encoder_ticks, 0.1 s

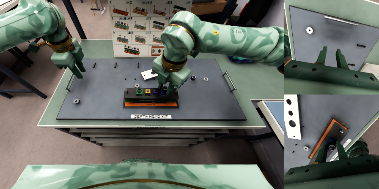R joints 96 30 -85 117 -131 116 92, 418 -89 103, -1 0 -100, -70 -72 1, 29. L joints 93 53 -79 106 126 -118 2, 498 261 107, 0 1 -100, 100 -2 0, 29. Torso joints 254. Base. Head 0 58. Camera 171 0 454, 53 0 -85, 0 -100 0
3143,2394,1086,3383,561,3368,3097,29,3112,2646,1147,3258,3485,702,2070,29,254,0,0,2048,2048,2708

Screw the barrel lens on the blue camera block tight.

3180,2397,1046,3384,608,3316,2829,29,3112,2646,1147,3258,3485,702,2070,29,254,0,0,2048,2047,2707
